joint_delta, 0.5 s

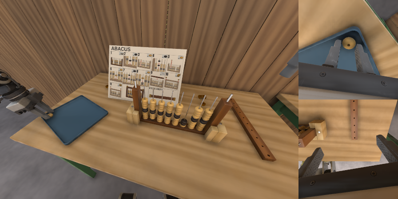R joints 145 70 -116 93 -70 115 -156, 370 -409 287, 0 0 -100, 0 -100 0, 110. L joints 105 74 -120 69 -66 75 -83, 440 508 25, 7 -23 -97, 96 30 0, 30. Torso joints 319. Base. Head 1 41. Camera 124 2 401, 76 1 -66, 2 -100 0

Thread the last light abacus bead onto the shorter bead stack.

L491498500500503491499487 B500500500
